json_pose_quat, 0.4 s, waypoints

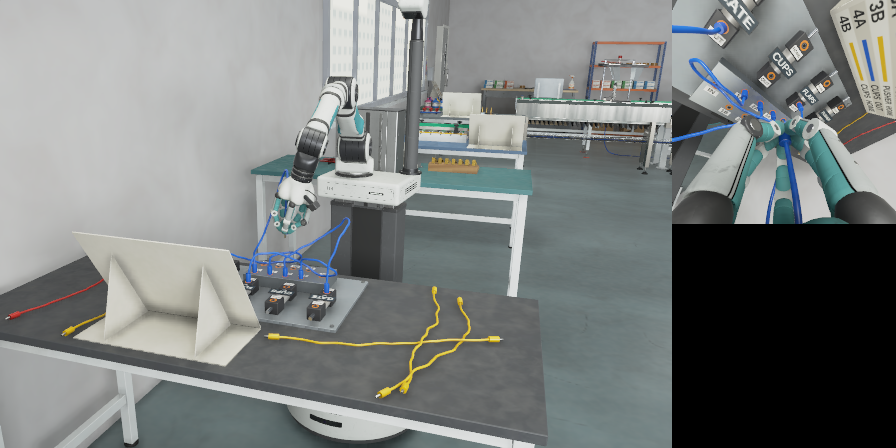R 723 80 1043, 1 -31 -95, 5 -95 31, 9, tips 0 -12 146, 11 -3 147, 7 10 146, -8 10 146, -11 -4 146. Base. Camera 2018 824 1499, -87 -40 -29, -42 91 1
{"arm": {"position": [0.723, 0.080, 1.043], "rotation": [0.159, 0.987, 0.023, 0.001], "gripper": 0.009, "thumb": [0.000, -0.012, 0.146], "index": [0.011, -0.003, 0.147], "middle": [0.007, 0.010, 0.146], "ring": [-0.008, 0.010, 0.146], "little": [-0.011, -0.004, 0.146]}, "base": [0.000, 0.000, 0.000]}

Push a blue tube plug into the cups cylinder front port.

{"arm": {"position": [0.725, 0.081, 0.967], "rotation": [0.158, 0.987, 0.018, 0.005], "gripper": 0.020, "thumb": [0.000, 0.011, 0.129], "index": [-0.023, 0.007, 0.118], "middle": [-0.014, -0.018, 0.119], "ring": [0.012, -0.017, 0.120], "little": [0.019, 0.007, 0.120]}}
